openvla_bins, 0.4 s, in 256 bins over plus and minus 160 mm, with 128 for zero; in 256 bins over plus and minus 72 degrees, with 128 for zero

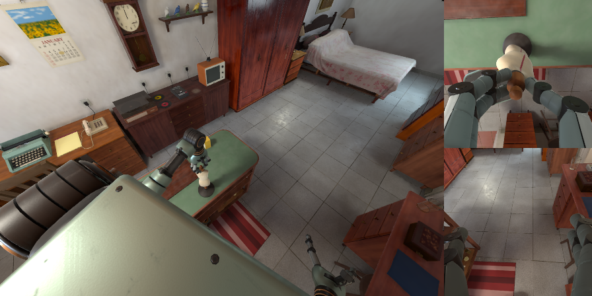R 384 386 534, 59 -20 78, 73 55 -41, 126, tips 0 -75 146, 12 74 147, -12 74 147. L -109 106 790, 1 62 78, 81 -47 35, 16, tips 0 17 145, 12 -16 146, -12 -17 146. Base. Head 30 52. Camera 967, -1 -62 -78

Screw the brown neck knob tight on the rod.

128 128 128 128 128 128 255 128 128 128 128 128 128 128 128 128 129 129 127 129 166 176 0 128 123 126 128 131 127 128 130 127 128 128 128 128 128
